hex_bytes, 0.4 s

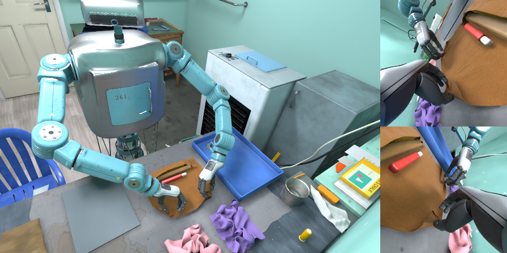R 5 783 439, 20 94 -29, 95 -10 31, 30, tips 15 24 124, 21 69 126, 4 69 125. L 149 783 529, 17 94 -30, 69 11 71, 31, tips 15 -24 125, 21 -69 125, 4 -70 125. Base. Camera 814, 6 64 77, 100 -9 0

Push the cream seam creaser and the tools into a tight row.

7B782561686F8558CA9638007D280080082D80080082E8007588316327EB85B81B96F8008298008007D38008007CC805800800800
